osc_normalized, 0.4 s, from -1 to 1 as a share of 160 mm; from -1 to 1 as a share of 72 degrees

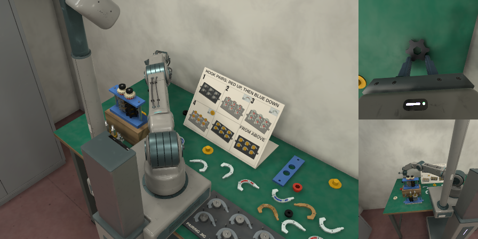R 549 552 836, -2 18 -98, 99 10 0, 34. Base. Camera -493 -590 1971, 55 52 -66, 68 -74 -1

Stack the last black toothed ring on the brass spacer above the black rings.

[-0.017, 0.000, 0.215, -0.001, -0.002, 0.010, 0.56, 0.000, 0.000, 0.000]
